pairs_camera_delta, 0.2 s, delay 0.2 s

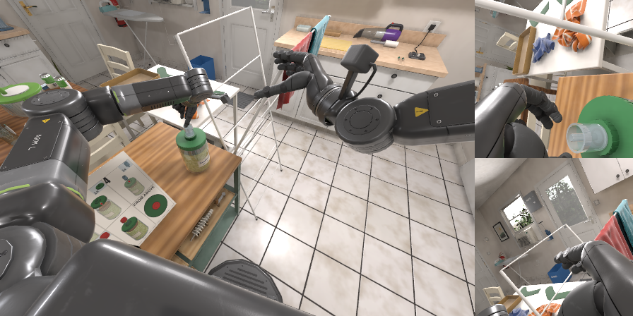R 72 -185 376, -82 -22 53, 42 -86 29, 96, tips 15 -12 123, 21 106 124, 4 106 125, -13 107 122, -28 104 102. L -207 -151 673, -40 67 62, 30 74 -61, 38, tips 16 -20 124, 24 -73 125, 6 -73 125, -10 -40 62, -22 -40 56. Base. Camera 703, 0 -64 -77

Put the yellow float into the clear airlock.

R: position x=-1 y=+0 z=+0 rotation rx=+0.1 ry=+0.0 rz=+0.0 | L: position x=-86 y=-23 z=-7 rotation rx=+1.3 ry=-8.3 rz=-14.1 grip=-1 thumb thumb_x=-1 thumb_y=-1 thumb_z=+0 index index_x=+0 index_y=+1 index_z=+0 middle middle_x=+0 middle_y=+1 middle_z=+0 ring ring_x=+0 ring_y=+0 ring_z=+3 little little_x=+0 little_y=+0 little_z=+2 | base forward=+0 left=+0 turn_left=+0.0
